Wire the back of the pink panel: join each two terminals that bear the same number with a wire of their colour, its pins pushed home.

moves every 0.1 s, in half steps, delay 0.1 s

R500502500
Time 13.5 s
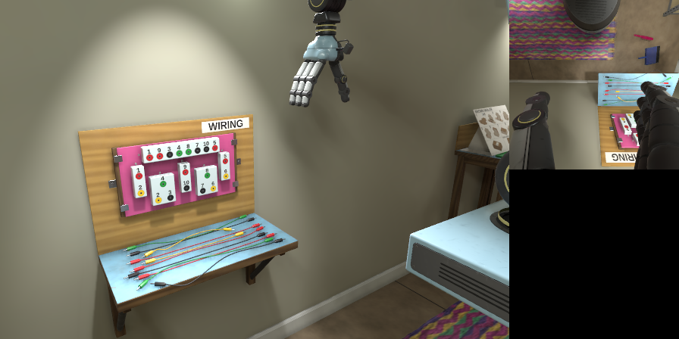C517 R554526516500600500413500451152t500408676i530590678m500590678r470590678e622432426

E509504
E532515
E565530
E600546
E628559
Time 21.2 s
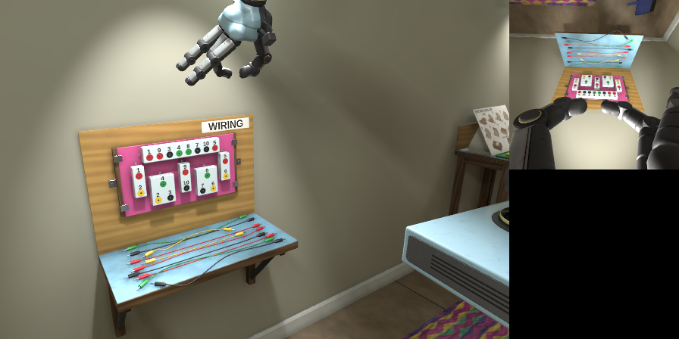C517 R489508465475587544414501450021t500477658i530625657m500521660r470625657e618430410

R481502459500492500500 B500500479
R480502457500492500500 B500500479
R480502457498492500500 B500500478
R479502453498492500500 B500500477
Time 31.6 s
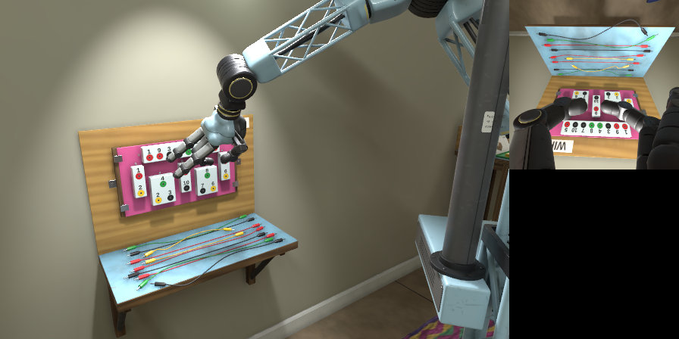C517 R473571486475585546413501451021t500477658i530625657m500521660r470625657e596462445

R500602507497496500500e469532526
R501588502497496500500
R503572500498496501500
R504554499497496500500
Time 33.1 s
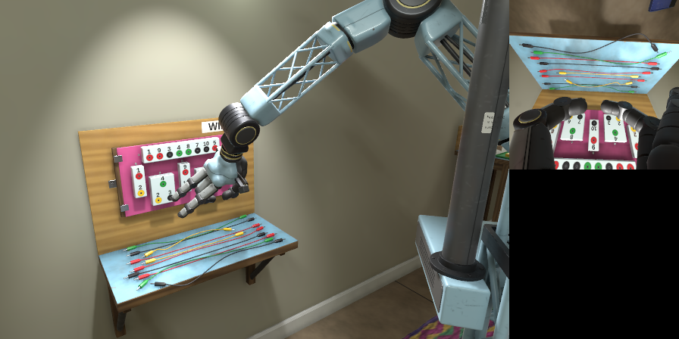C517 R473597487474587543415500448021t500477658i530625657m500521660r470625657e586472453

E522427
hold
hold
hold
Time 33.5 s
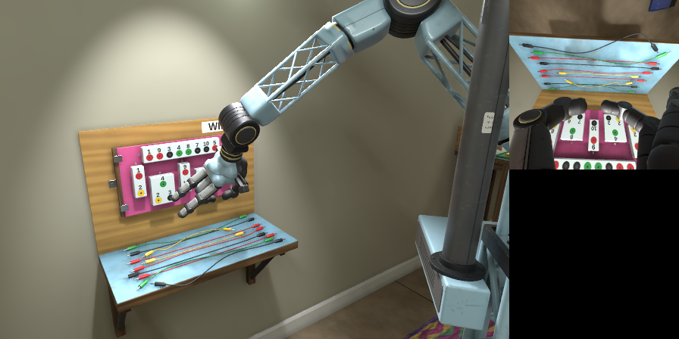C517 R473597487474587543415500448021t500477658i530625657m500521660r470625657e586472453

hold
hold
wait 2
B500500497
B500500489
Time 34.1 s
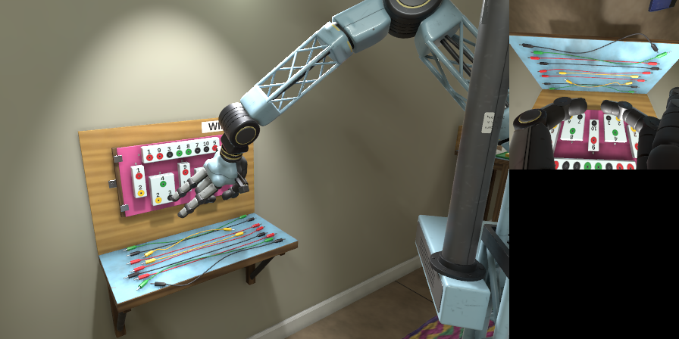C517 R473597487474587543415500448021t500477658i530625657m500521660r470625657e586472453

B500500477
R502502504 B500500464
R503502505 B500500452
B500500441
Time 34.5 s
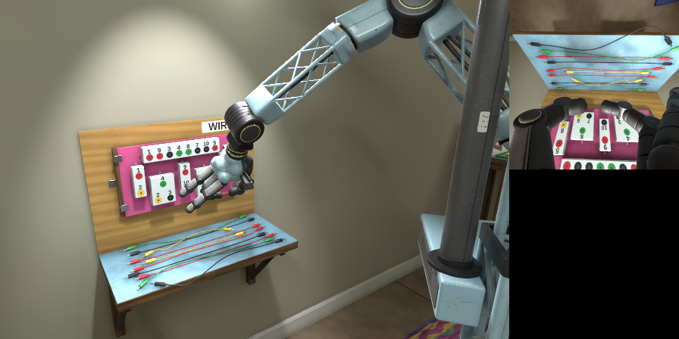C517 R479597496477587544412500453021t500477658i530625657m500521660r470625657e590472456

B500500433
R503500500 B500500427
B500500425
B500500424
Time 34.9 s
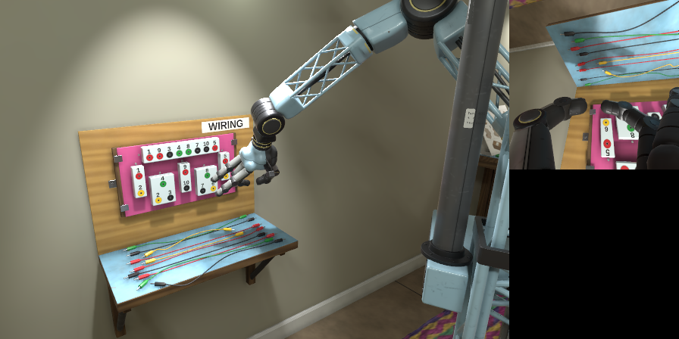C517 R502597525485587548405500469021t500477658i530625657m500521660r470625657e604472465

B500500426
B500500430
B500500437
B500500446
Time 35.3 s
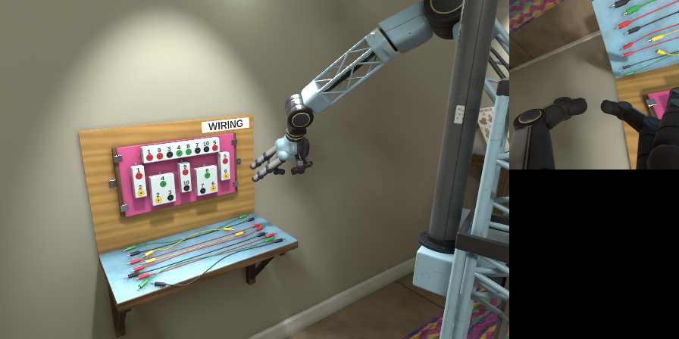C517 R535597552495587549401500490021t500477658i530625657m500521660r470625657e622472472

R498502499 B500500457
B500500470
R497502498 B500500484
R495502497 B497500495
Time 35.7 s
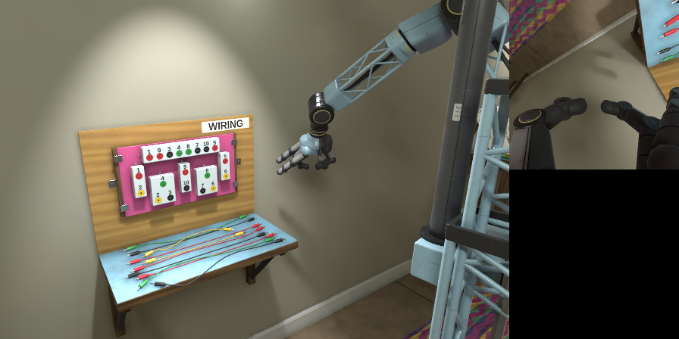C517 R557597564501587550400500503021t500477658i530625657m500521660r470625657e633472474

B489500500
B477500500
B465500500
B454500500
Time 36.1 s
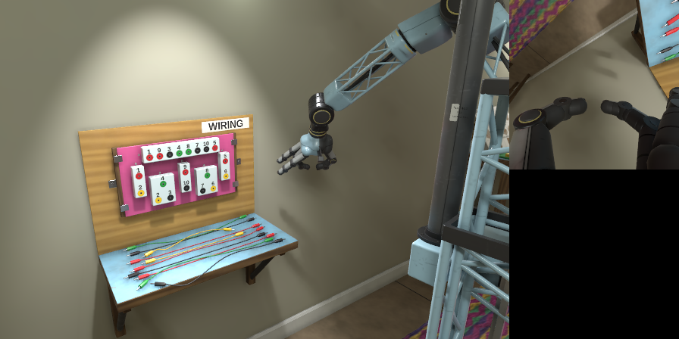C517 R555597562502587550400500504021t500477658i530625657m500521660r470625657e630472471

B444500500
B437500500
B432500500
B430500500
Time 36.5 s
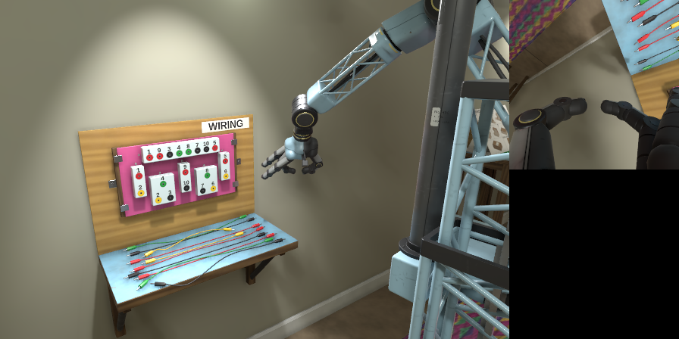C517 R538597549502587550400500504021t500477658i530625657m500521660r470625657e614472457

B430500500
B434500499
B439500500
R493508508 B446500501
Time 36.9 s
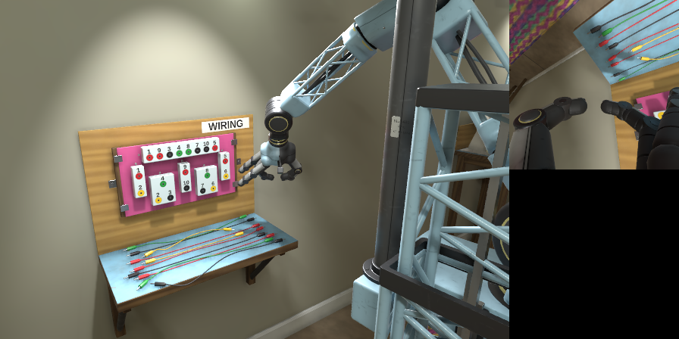C517 R519596530502586550400500504021t500477658i530625657m500521660r470625657e595471439

B455500500
B466500500
B479500500
hold
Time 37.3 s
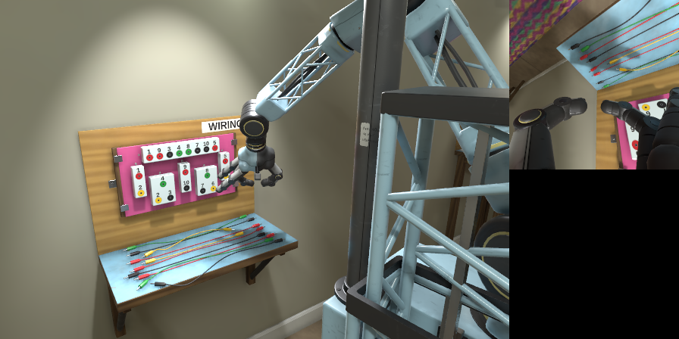C517 R502597518502587550400501504021t500477658i530625657m500521660r470625657e579472427

hold
hold
hold
hold
